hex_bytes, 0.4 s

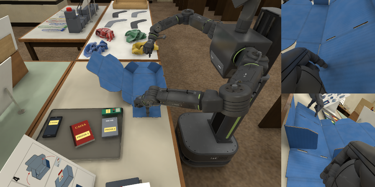R 69 562 1078, -4 98 -21, -49 -20 -85, 0, tips 18 37 67, 15 39 104, 5 37 62, -8 33 56, -19 33 50. L 17 629 608, -2 100 1, 54 2 -84, 55, tips 12 8 104, 12 -82 105, 5 -37 56, -8 -34 50, -18 -34 45. Base. Camera 642, 1 65 76, 100 -1 0

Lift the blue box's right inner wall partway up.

72669180C7807A4510FFF8008008008008008008008008008008008008008008008008008008008008008208037AE80780284F8098008018018018048107FC80D812800800800
